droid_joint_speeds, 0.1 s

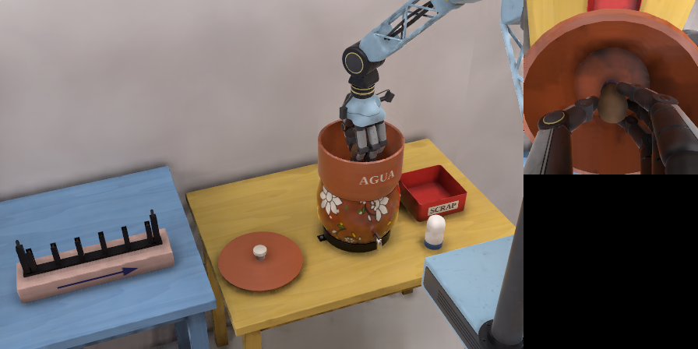R joints 6 34 25 107 -20 44 -161, 679 145 282, 0 0 -100, -98 -18 0, 43, tips 0 -31 177, 30 16 177, 0 36 179, -30 16 177. Torso joints 530. Camera -662 786 1286, 78 -21 -59, -29 -96 -5

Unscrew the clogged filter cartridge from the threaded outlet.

[0.00, 0.00, 0.00, 0.00, 0.00, 0.00, 0.00, 0.81, 0.000, 0.000, 0.000, 0.000, 0.000, 0.000, 0.000, 0.000, 0.000, 0.000, 0.000, 0.000, 0.000]
